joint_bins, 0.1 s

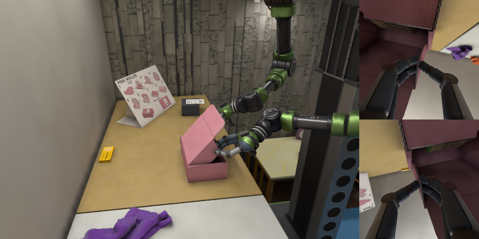R joints -42 -28 109 -68 -70 -7, 451 -111 132, 89 22 -41, -17 97 15, 0, tips 0 -6 144, 12 7 146, -12 9 146. L joints -42 -28 109 -68 -70 -8, 450 110 133, 88 -23 -41, 18 97 -15, 0, tips 0 7 143, 12 -7 146, -12 -7 146. Torso joints 731. Base. Camera 665 873 643, -9 -90 -43, -99 11 -4

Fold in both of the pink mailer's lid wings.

124 130 116 116 126 146 0 128 128 128 128 128 128 128 128 128 124 130 116 116 126 146 0 128 128 128 128 128 128 128 128 128 128 128 128 128
